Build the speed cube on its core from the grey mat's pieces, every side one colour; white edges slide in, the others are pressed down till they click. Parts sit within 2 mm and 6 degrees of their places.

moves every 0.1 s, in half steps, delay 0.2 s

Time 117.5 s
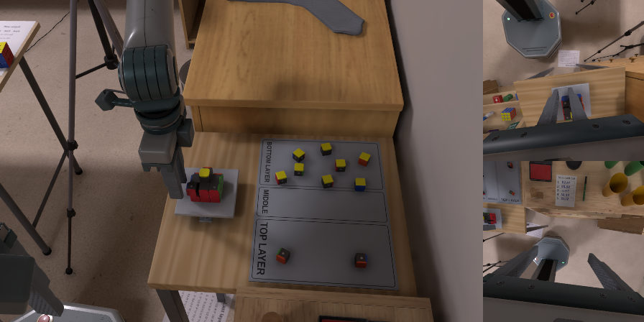C550 R447605276500600500483500401128e434551193 L462672377500600500509500600024e444596459

hold
hold
L502498500
L506498499
L508498499
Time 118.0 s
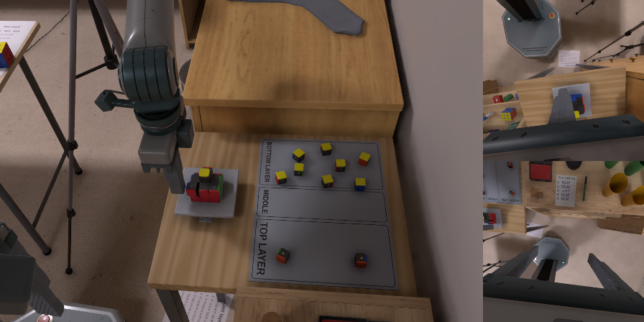C550 R447605276500600500483500401128e434551193 L462672376500600500509500600000e445596459

L508498497
L508498497
hold
L502498500
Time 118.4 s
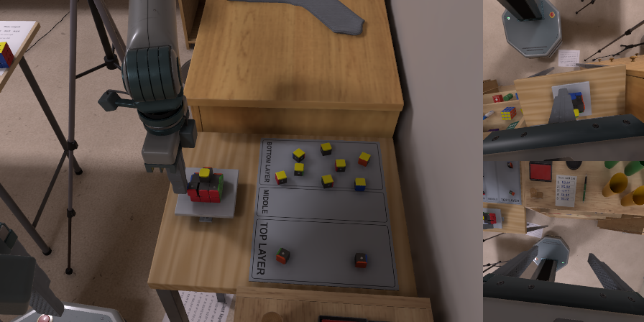C550 R447605276500600500483500401128e434551193 L463671376500600500509500600000e445596459

hold
L496492500
L492484501
L494478499
L498478496
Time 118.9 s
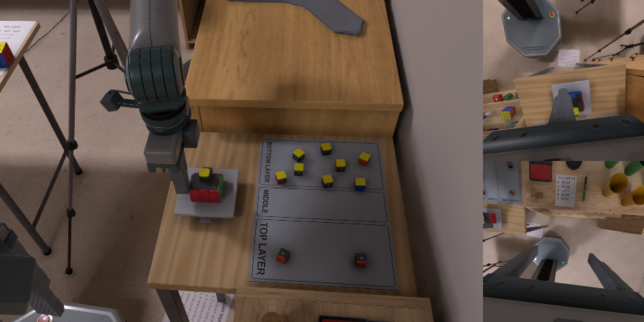C550 R447605276500600500483500401128e434551193 L464671376500600500509500600000e445596459

L507486495
L517492494
L520500496
L516504496
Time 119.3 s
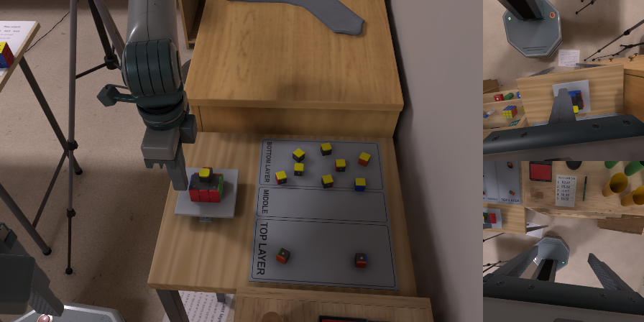C550 R447605276500600500483500401128e434551193 L464668376500600500509500600000e446595458

L508506497
L502510498e505498495
L500510500e503500496
L498510500
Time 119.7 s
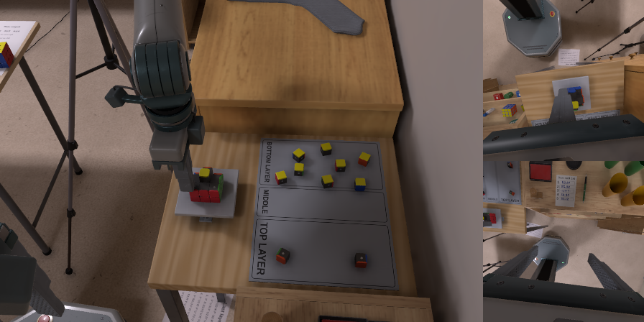C550 R447605276500600500483500401128e434551193 L467669375500600500509500600000e447595458

L498512500
hold
hold
hold
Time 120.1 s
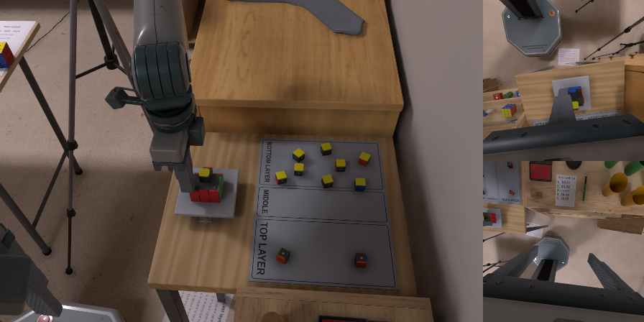C550 R446605276500600500484500401128e434551193 L467669375500600500509500600000e447595458

L498490500
L498468500
L498444500
L500428498
L507442491500504500500
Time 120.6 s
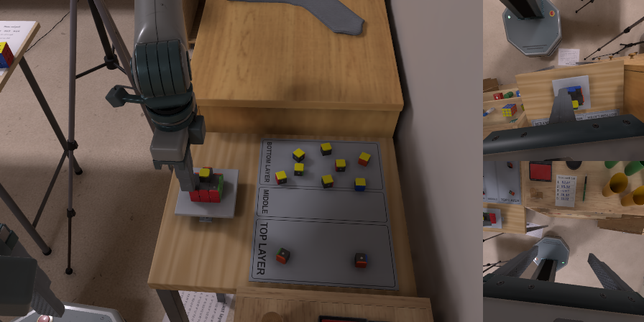C550 R447605276500600500483500401128e434551193 L467668375500600500509500600000e447595458

L524466479500510500500
L555500459500522500500
L587526439500532500526e560514428
L619550417500542500500e575524402
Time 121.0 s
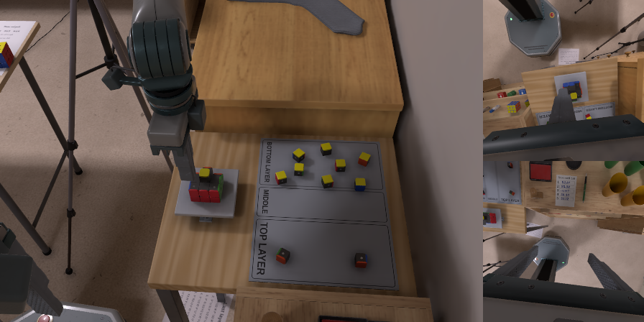C550 R446605276500600500483500401128e434551193 L470660373500600500513500599000e450591455

L637562405500548498500
L639568402500550498500
L628566410500546498500
L600554429500536496500
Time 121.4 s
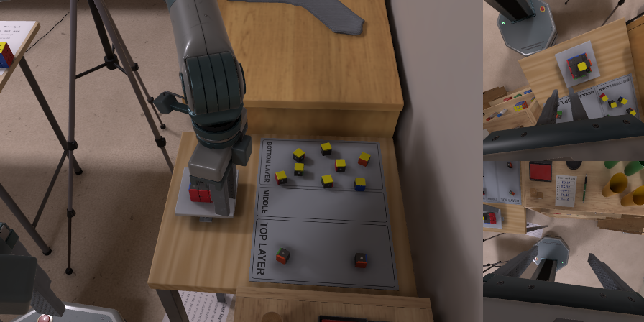C550 R447605276500600500483500401128e434551193 L490668360499600500536501593026e462595440

L571540451500526496500
L539522473500516496500
hold
L505502495
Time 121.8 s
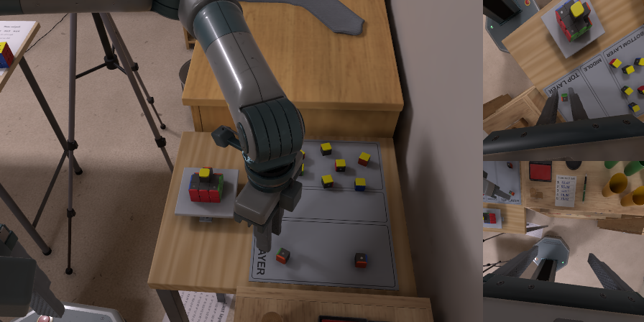C550 R447605276500600500483500401128e434551193 L503676351499600500551501586026e467598428

hold
hold
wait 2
L498508500
L498518500
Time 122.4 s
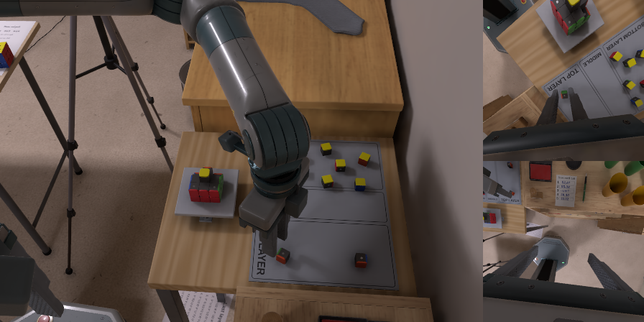C550 R447605276500600500483500401128e434551193 L505677350500600500553500585026e468599426

L498528500
L498530500
L498526500
L498520500
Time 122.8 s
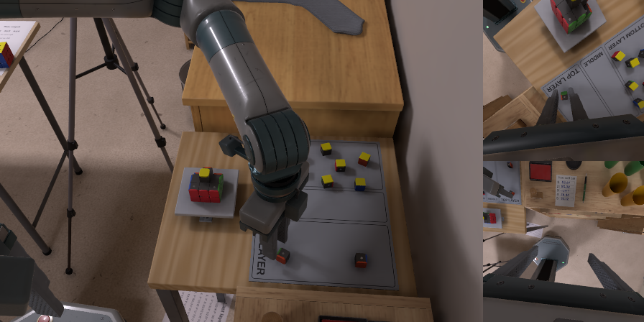C550 R447605276500600500483500401128e434551193 L505679350500600500553500585026e468600426

L498512500
L498506500
L498502500
hold
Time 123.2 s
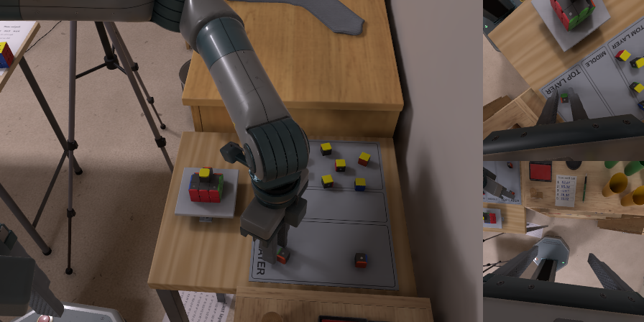C550 R447605276500600500483500401128e434551193 L505683350500600500553500585026e468602425

L498500500500500500486
hold
L498498500
hold
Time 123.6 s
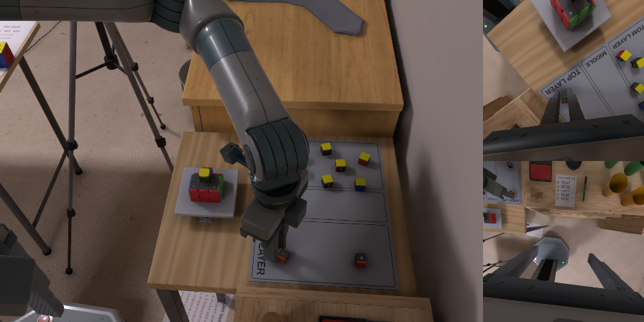C550 R447605276500600500483500401128e434551193 L505683350500600500553500585017e467602425

L498498500500500500492
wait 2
L497484504500508500500
L493466511500522500500
L487432522500544500500
L480408533500568500500
L475402541500590500500
